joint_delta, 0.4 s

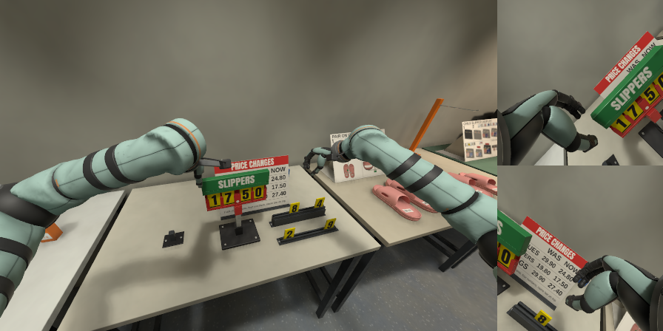R joints 65 60 -38 90 92 -73 49, 604 -215 313, 12 25 -96, 95 24 18, 22, tips 12 22 105, 20 57 105, 6 57 105. L joints 82 51 -48 119 104 -141 138, 489 136 363, 21 5 -98, -95 -24 -21, 40, tips 12 -13 104, 20 -66 105, 5 -65 105. Torso joints 324. Base. Camera 112 0 628, 86 0 -52, 0 -100 0

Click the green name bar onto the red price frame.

R501500500499500499500501i500500500m500500500 L500539502533533502507499m500500500 B500500500
